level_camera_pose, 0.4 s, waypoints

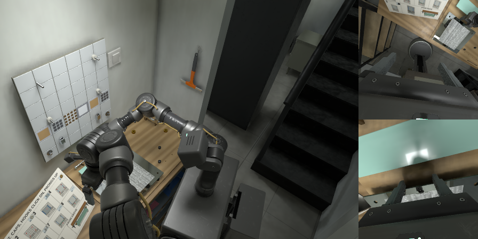R -233 1267 867, 0 100 0, 59 0 81, 70. L -162 790 462, 0 100 0, 36 0 93, 110. Base. Camera 1315, 8 70 71, 99 -12 0
R442817467500600500559500581070 L459698365500600500536500593110 B500500500

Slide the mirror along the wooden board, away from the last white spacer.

R448817462500600500559500581070 L460698365
